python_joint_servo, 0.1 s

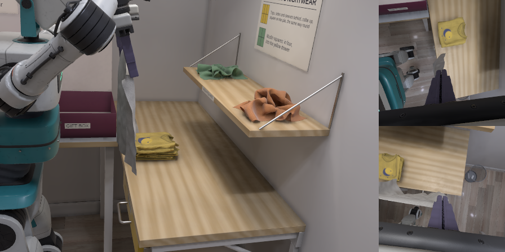R joints 137 38 -85 110 -58 103 -103, 352 -135 1251, 27 0 -96, 0 -100 0, 2. L joints 134 35 -86 105 -54 105 -14, 349 127 1246, 14 -1 -99, 99 0 14, 2. Torso joints 393. Base. Camera 218 -1171 1504, 27 89 -36, 96 -26 9
right.servo_j([2.383, 0.657, -1.487, 1.926, -1.016, 1.793, -1.790])
right.gripper.move(0.002)
left.servo_j([2.338, 0.609, -1.500, 1.826, -0.944, 1.826, -0.252])
left.gripper.move(0.002)
torso.move(0.393)
base.move(0.000, 0.000, 0.000)

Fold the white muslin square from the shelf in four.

right.gripper.move(0.004)
left.gripper.move(0.005)
